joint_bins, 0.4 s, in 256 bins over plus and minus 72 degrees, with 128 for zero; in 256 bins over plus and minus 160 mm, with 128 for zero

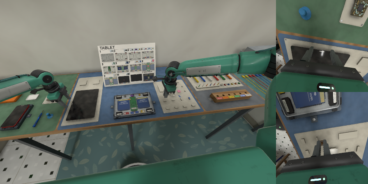R joints 103 47 -122 106 -87 66 -35, 560 -263 39, 0 0 -100, 100 1 0, 10. L joints 89 60 -103 93 93 -73 -58, 599 391 32, 0 -8 -100, 100 -1 0, 60. Torso joints 591. Base. Camera 131 -11 573, 67 -10 -74, -14 -99 0

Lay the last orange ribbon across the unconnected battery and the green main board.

127 108 132 123 132 128 142 21 128 128 128 128 128 128 128 138 128 128 128 128
